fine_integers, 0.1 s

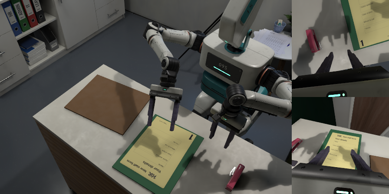R 627 22 115, 61 38 -70, 38 -91 -16, 90. L 489 228 78, 7 0 -100, 5 -100 0, 60. Base. Camera 1146 480 1026, -47 -50 -73, -71 70 -1
62651,2241,11526,-26160,-4378,-10343,8978,48879,22817,7774,31375,812,1159,5994,0,0,0

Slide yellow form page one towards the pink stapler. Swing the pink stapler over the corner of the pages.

63705,4229,11524,-26432,-6256,-10836,8978,48877,22831,7769,31363,812,1154,5994,-10,5,2
